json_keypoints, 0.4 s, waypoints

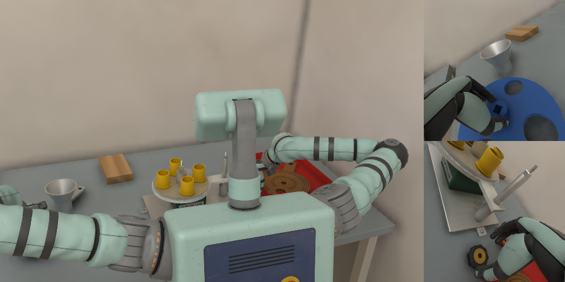R 505 -204 49, 0 0 -100, 83 56 0, 51, tips 13 8 105, 20 71 105, 5 72 105. L 448 441 42, 2 -31 -95, -100 -8 0, 14, tips 13 -21 104, 12 -58 105, 5 -37 53. Base. Camera -572 301 812, 84 -28 -45, -29 -95 5
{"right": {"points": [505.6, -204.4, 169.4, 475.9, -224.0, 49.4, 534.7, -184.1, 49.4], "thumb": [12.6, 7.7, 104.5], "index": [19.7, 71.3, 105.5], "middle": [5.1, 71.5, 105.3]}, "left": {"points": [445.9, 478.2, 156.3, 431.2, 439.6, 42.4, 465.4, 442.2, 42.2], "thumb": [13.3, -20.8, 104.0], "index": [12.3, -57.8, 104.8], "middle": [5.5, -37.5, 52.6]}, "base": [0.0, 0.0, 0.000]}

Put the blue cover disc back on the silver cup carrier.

{"right": {"points": [505.4, -204.6, 169.5, 475.9, -224.1, 49.5, 534.5, -184.4, 49.5], "thumb": [12.5, 8.1, 104.5], "index": [19.6, 72.0, 105.4], "middle": [5.0, 72.0, 105.3]}, "left": {"points": [449.6, 470.9, 224.0, 439.7, 433.4, 110.0, 459.9, 433.5, 110.0], "thumb": [16.3, -54.8, 89.0], "index": [19.0, -24.0, 88.2], "middle": [5.5, -37.5, 52.5]}}
